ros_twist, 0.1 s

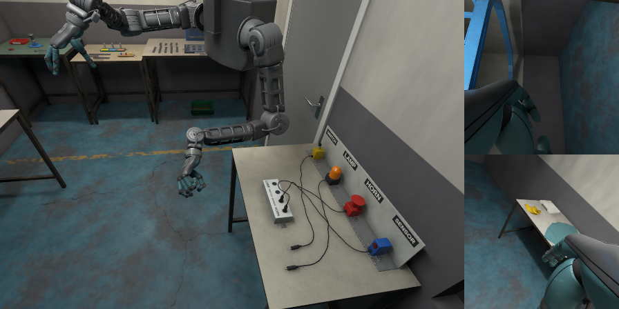R 654 -48 1366, 0 0 -100, 100 0 0, 96, tips 15 -12 123, 21 106 124, 4 106 125, -13 107 122. L 470 425 1020, -4 80 -60, -97 -18 -18, 13, tips 17 -27 106, 17 -67 108, 7 -43 74, -10 -40 66. Base. Camera 724 917 1693, -48 -58 -66, -79 61 4

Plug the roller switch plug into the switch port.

right_twist: {linear: {x: 0.000, y: 0.000, z: 0.000}, angular: {x: 0.00, y: 0.00, z: 0.00}}
right_gripper: {position: 0.096}
right_thumb: {thumb_x: 0.000, thumb_y: 0.000, thumb_z: 0.000}
right_index: {index_x: 0.000, index_y: 0.000, index_z: 0.000}
right_middle: {middle_x: 0.000, middle_y: 0.000, middle_z: 0.000}
right_ring: {ring_x: 0.000, ring_y: 0.000, ring_z: 0.000}
left_twist: {linear: {x: -0.125, y: 0.169, z: -0.017}, angular: {x: -0.55, y: -0.34, z: 0.33}}
left_gripper: {position: 0.014}
left_thumb: {thumb_x: 0.000, thumb_y: 0.000, thumb_z: 0.000}
left_index: {index_x: 0.000, index_y: 0.000, index_z: 0.000}
left_middle: {middle_x: 0.000, middle_y: 0.000, middle_z: 0.000}
left_ring: {ring_x: 0.000, ring_y: 0.000, ring_z: 0.000}
cmd_vel: {linear: {x: 0.000, y: 0.000}, angular: {z: 0.00}}
